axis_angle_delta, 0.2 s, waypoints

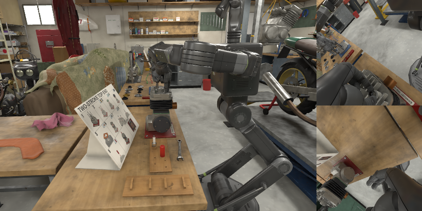R 411 -304 264, -26 97 0, 2 1 -100, 66, tips 15 6 124, 24 87 125, 6 88 126, -10 40 66, -21 39 59. L 348 68 253, 1 0 -100, 25 97 0, 1, tips 15 -36 124, 17 -59 126, 6 -45 63, -10 -42 56, -22 -42 51. Base. Camera 364 1035 499, 3 -94 -33, -100 -3 -2

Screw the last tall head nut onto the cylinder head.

right position: 0.0 0.0 0.0; gripper: 6.6; thumb: -0.1 -0.1 0.0; middle: 0.0 0.0 0.0; ring: 0.0 0.0 -0.1; little: 0.0 0.0 0.0
left position: -0.1 0.0 0.0; rotation: 0.01 0.02 -1.00 31.1; gripper: 0.0; thumb: 0.1 -1.2 -0.4; index: 0.1 1.5 -0.5; middle: 0.0 0.1 0.0; ring: 0.0 0.0 0.0; little: 0.1 0.1 0.1
base: 0.0 0.0 0.0
